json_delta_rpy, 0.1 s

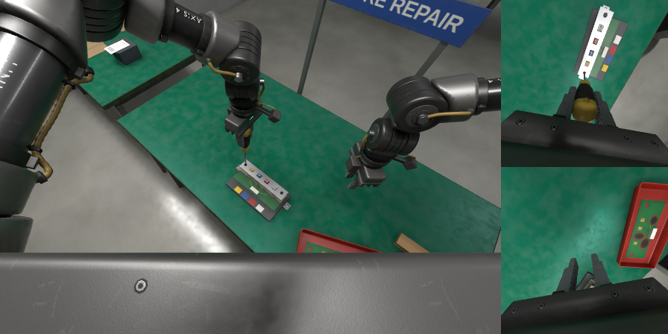R 396 -299 963, 0 0 -100, -100 0 0, 26. L 517 17 1007, 0 0 -100, -81 59 0, 32. Base. Head 0 60. Camera 116 0 1527, 50 0 -87, 0 -100 0

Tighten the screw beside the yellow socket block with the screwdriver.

{"left": {"position": {"x": 0.6, "y": -0.1, "z": 0.0}, "rotation": {"roll": 0.1, "pitch": -0.1, "yaw": -9.3}, "grip": 0.00}}
